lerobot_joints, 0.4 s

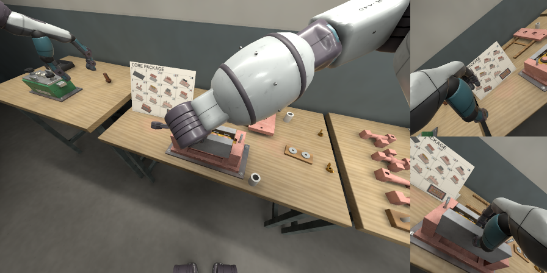R joints 133 21 -117 133 55 -95 134, 561 8 192, 12 -6 -99, 94 -32 13, 24, tips 21 36 153, 29 80 155, 6 80 155. L joints 141 77 -103 99 103 -64 -8, 708 461 384, 0 -1 -100, -87 49 0, 69, tips 21 -13 153, 29 -103 155, 6 -103 155. Torso joints 449. Base. Head 0 51. Camera 208 0 619, 63 0 -78, 0 -100 0
{"right_j1.pos": 133.2, "right_j2.pos": 20.7, "right_j3.pos": -116.6, "right_j4.pos": 132.9, "right_j5.pos": 54.7, "right_j6.pos": -95.0, "right_j7.pos": 133.7, "right_grip.pos": 20, "right_thumb_x.pos": 21.3, "right_thumb_y.pos": 35.7, "right_thumb_z.pos": 153.2, "right_index_x.pos": 29.4, "right_index_y.pos": 80.1, "right_index_z.pos": 154.7, "right_middle_x.pos": 5.5, "right_middle_y.pos": 80.4, "right_middle_z.pos": 154.6, "left_j1.pos": 140.9, "left_j2.pos": 76.8, "left_j3.pos": -102.8, "left_j4.pos": 99.0, "left_j5.pos": 102.7, "left_j6.pos": -63.5, "left_j7.pos": -8.0, "left_grip.pos": 58, "left_thumb_x.pos": 21.1, "left_thumb_y.pos": -13.2, "left_thumb_z.pos": 152.9, "left_index_x.pos": 29.4, "left_index_y.pos": -103.0, "left_index_z.pos": 154.8, "left_middle_x.pos": 5.9, "left_middle_y.pos": -103.0, "left_middle_z.pos": 154.5, "t1.pos": 448.7, "forward.pos": 0.0, "left.pos": 0.0, "turn_left.pos": 0.0, "pan.pos": 0.0, "tilt.pos": 51.1}

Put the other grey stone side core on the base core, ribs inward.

{"right_j1.pos": 130.0, "right_j2.pos": 19.3, "right_j3.pos": -120.1, "right_j4.pos": 131.9, "right_j5.pos": 49.9, "right_j6.pos": -94.6, "right_j7.pos": 136.4, "right_grip.pos": 8, "right_thumb_x.pos": 22.9, "right_thumb_y.pos": 64.7, "right_thumb_z.pos": 143.2, "right_index_x.pos": 29.1, "right_index_y.pos": 61.3, "right_index_z.pos": 148.6, "right_middle_x.pos": 6.6, "right_middle_y.pos": 69.7, "right_middle_z.pos": 150.5, "left_j1.pos": 143.5, "left_j2.pos": 76.9, "left_j3.pos": -105.1, "left_j4.pos": 99.2, "left_j5.pos": 103.2, "left_j6.pos": -63.4, "left_j7.pos": -8.0, "left_grip.pos": 58, "left_thumb_x.pos": 21.2, "left_thumb_y.pos": -12.6, "left_thumb_z.pos": 152.9, "left_index_x.pos": 29.4, "left_index_y.pos": -102.8, "left_index_z.pos": 154.8, "left_middle_x.pos": 6.1, "left_middle_y.pos": -102.9, "left_middle_z.pos": 154.5, "t1.pos": 445.2, "forward.pos": -0.1, "left.pos": -0.1, "turn_left.pos": 0.0, "pan.pos": 0.0, "tilt.pos": 51.1}
